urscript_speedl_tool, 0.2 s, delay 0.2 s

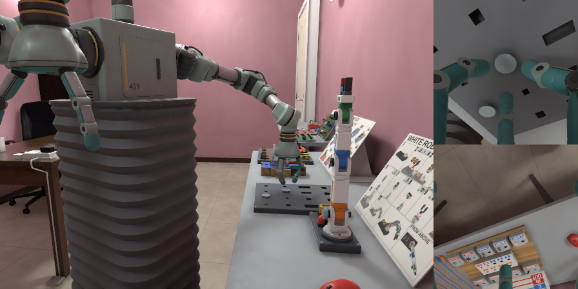R -232 64 428, 0 100 0, 90 0 44, 142, tips 0 -82 147, 71 41 147, -71 41 147. L 262 344 1091, 0 100 0, 99 0 -16, 39, tips 0 28 146, 24 -14 147, -24 -13 146. Base. Camera 413, 0 18 98, 100 2 0

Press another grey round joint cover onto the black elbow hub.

speedl(in_tool([0.000, 0.000, 0.000, 0.00, 0.00, 0.00]), a=5) # right
rq_move(0) # right
set_thumb([0.000, 0.000, 0.000]) # right
set_index([0.000, 0.000, 0.000]) # right
set_middle([0.000, 0.000, 0.000]) # right
speedl(in_tool([-0.004, -0.001, 0.093, 0.00, 0.00, 0.00]), a=5) # left
rq_move(185) # left
set_thumb([0.000, 0.000, 0.000]) # left
set_index([0.000, 0.000, 0.000]) # left
set_middle([0.000, 0.000, 0.000]) # left
set_base([0.000, 0.000, 0.00])
